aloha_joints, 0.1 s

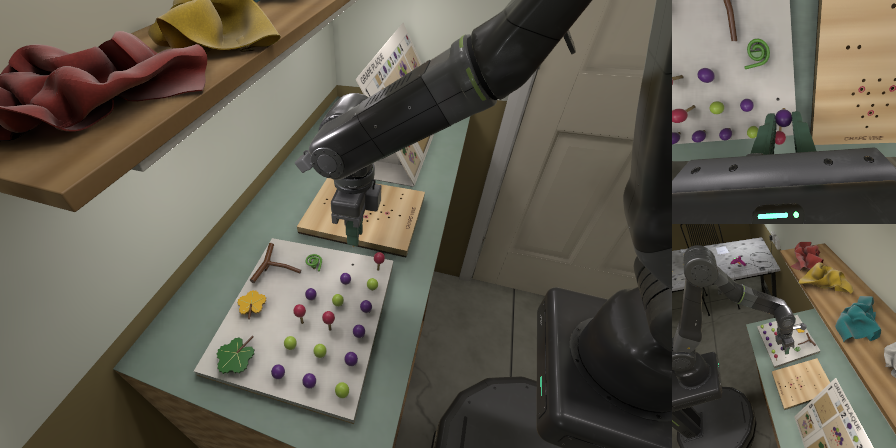R joints -1 35 91 0 54 -3, 529 -54 98, 1 0 -100, 8 -100 0, 20. Torso joints 472. Base. Camera 356 394 583, 31 -66 -69, -93 -37 -6
[-0.023, 0.606, 1.594, -0.002, 0.935, -0.054, 0.18, 0.472, 0.000, 0.000, 0.000]

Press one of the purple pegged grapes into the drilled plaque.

[0.070, 0.605, 1.538, 0.001, 1.001, -0.131, 0.00, 0.472, 0.000, 0.000, 0.000]
